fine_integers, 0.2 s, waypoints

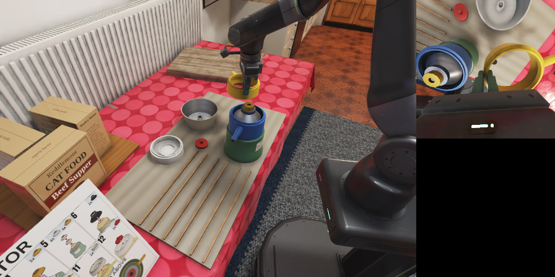R 436 -335 215, 0 0 -100, 20 -98 0, 8. Base. Camera 458 432 687, 11 -71 -69, -99 -15 0
43613,-33500,21507,31225,3164,20,847,0,0,0

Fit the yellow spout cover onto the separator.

43983,-29394,25507,31381,-802,0,44,-14,19,1
